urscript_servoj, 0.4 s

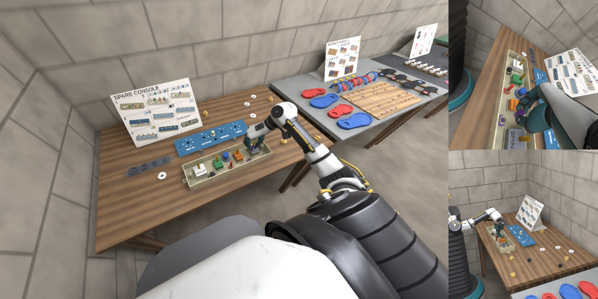R joints 10 48 102 81 -86 -55, 417 -357 132, 0 0 -100, 39 92 0, 7, tips 16 35 125, 24 56 126, 7 58 125, -10 42 58, -22 41 53. Torso joints 428. Base. Head -25 52. Camera 60 -38 704, 55 -26 -79, -42 -91 0
servoj([0.1665, 0.8423, 1.7753, 1.4153, -1.4974, -0.9533])
rq_move(236)
set_thumb([0.016, 0.035, 0.125])
set_index([0.024, 0.056, 0.126])
set_middle([0.007, 0.058, 0.125])
set_ring([-0.010, 0.042, 0.058])
set_little([-0.022, 0.041, 0.053])
set_torso([0.428])
set_base([0.000, 0.000, 0.0000])
set_head([-0.4376, 0.9092])

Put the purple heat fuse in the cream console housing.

servoj([0.1695, 0.7738, 1.7129, 1.3523, -1.5099, -1.0190])
rq_move(255)
set_thumb([0.017, 0.043, 0.122])
set_index([0.023, 0.051, 0.124])
set_middle([0.006, 0.055, 0.123])
set_ring([-0.011, 0.042, 0.058])
set_base([0.000, 0.000, -0.0002])
set_head([-0.4355, 0.9077])
